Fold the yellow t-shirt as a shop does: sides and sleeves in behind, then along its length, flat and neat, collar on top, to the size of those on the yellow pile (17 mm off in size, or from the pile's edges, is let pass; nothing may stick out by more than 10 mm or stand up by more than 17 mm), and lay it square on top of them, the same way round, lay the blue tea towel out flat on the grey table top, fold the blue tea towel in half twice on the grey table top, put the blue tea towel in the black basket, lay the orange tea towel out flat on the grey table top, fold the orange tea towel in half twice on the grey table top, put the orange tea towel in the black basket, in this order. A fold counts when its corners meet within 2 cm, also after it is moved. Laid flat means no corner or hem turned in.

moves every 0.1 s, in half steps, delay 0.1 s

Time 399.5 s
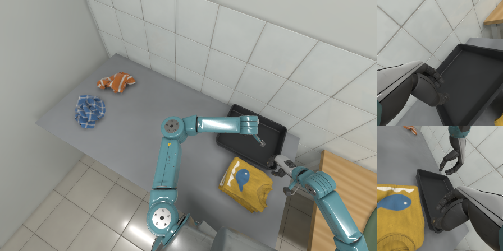C562 R606687298500600500481500598021t516530623i521565625m504567625e645664216 L582683343500600500438500421027t515474624i521432625m504432625e495652324

hold
B500503502
Rt500499500 B500509506
B499517511
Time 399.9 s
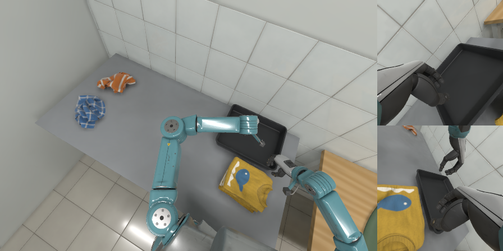C562 R606687299500600500481500598026t515527624i521568626m504568625e645664216 L581683344500600500439500421027t515474624i521432625m504432625e494652324

B499525516
B498532521
B498538526
B497545530
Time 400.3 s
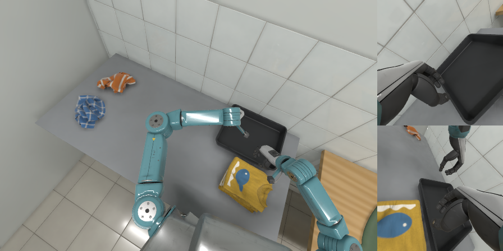C562 R590687311500600500475500597026t515526624i521568626m504568625e635664228 L562683354500600500443500418027t515474624i521432625m504432625e480652329

B497550533
B496555537
B496559540
B496563542
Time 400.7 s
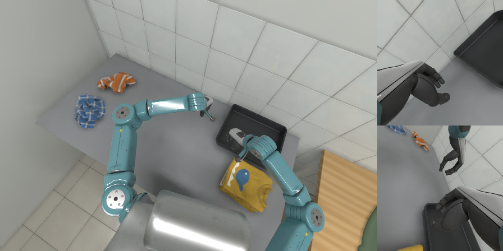C562 R562687328500600500467500594026t515526624i521568626m504568625e613664252 L531683369500600500451500413027t515474624i521432625m504432625e447652337

B495566544
B495568545
B495569546
B495570546
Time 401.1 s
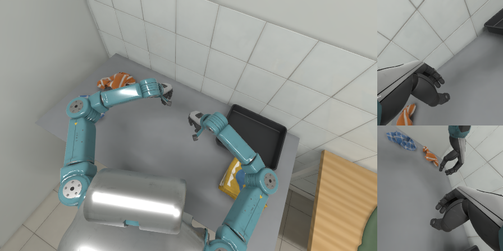C562 R512687351500600500453500588026t515526624i521568626m504568625e579664280 L475683386500600500465500406027t515474624i521432625m504432625e404652342

B494569546
B495568546
B495566544
B495563542
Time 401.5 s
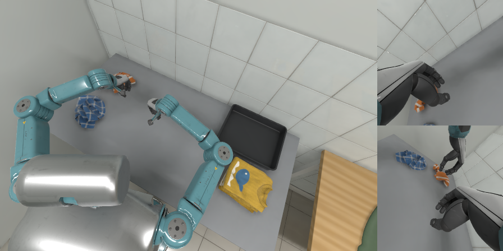C562 R463687365500600500440500580026t515526624i521568626m504568625e539664305 L422683395500600500479500402027t515474624i521432625m504432625e357652341

B496559539
B497554536
B497549533
B497544530
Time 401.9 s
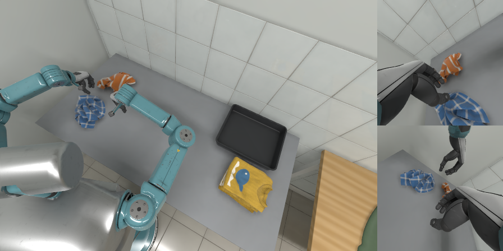C562 R421687371500600500431500573026t515526624i521568626m504568625e503664321 L376684396500600500490500400027t515474624i521432625m504432625e317652334

B498538525
B498531521
B499524516
B499516511
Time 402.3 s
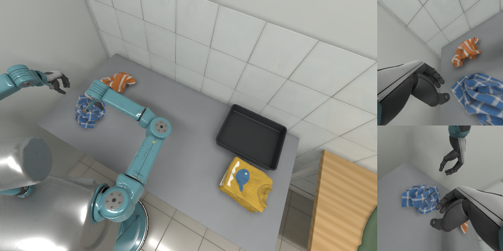C562 R397687373500600500427500568026t515526624i521568626m504568625e478664329 L351684394500600500497500400027t515474624i521432625m504432625e292652327

B500509506
hold
hold
hold
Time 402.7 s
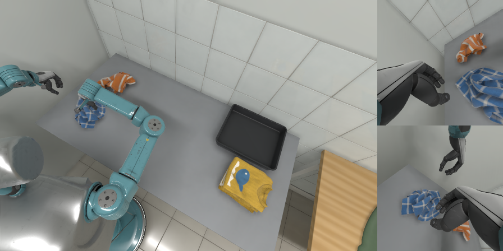C562 R389687373500600500425500566026t515526624i521568626m504568625e471664331 L342683393500600500499500400027t515474624i521432625m504432625e285652325

hold
hold
R497504504500504500500
R493508509500510500500
R484518514500516500500
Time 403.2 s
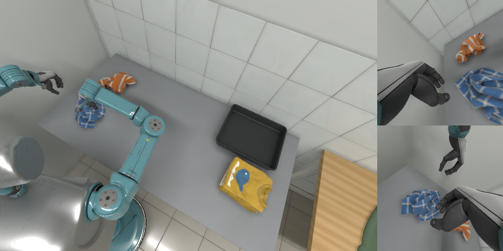C562 R390687373500600500426500567026t515526624i521568626m504568625e471664331 L343683393500600500499500400027t515474624i521432625m504432625e285652325

R479528519500524500500
R479536521500528500500
R481540519500528500500
R485544516500526500500
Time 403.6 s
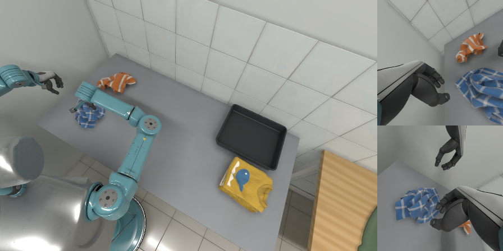C562 R386693377500600500438500578026t515526624i521568626m504568625e466666332 L343683393500600500499500400027t515474624i521432625m504432625e285652325

R490546513502524500500
R493552509502520500500
R495556507500514500500
R495560505500512500500
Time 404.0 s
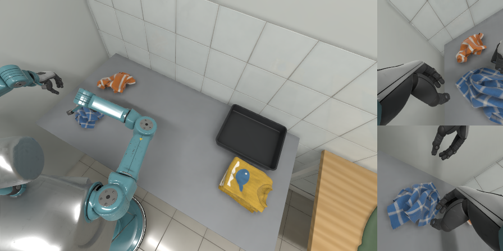C562 R383703380500600500452500588026t515526624i521568626m504568625e462670333 L343683393500600500499500400027t515474624i521432625m504432625e285652325

R495560503500510500500
R498548502500506500500e497518495
R500530500500504500500
R502514500
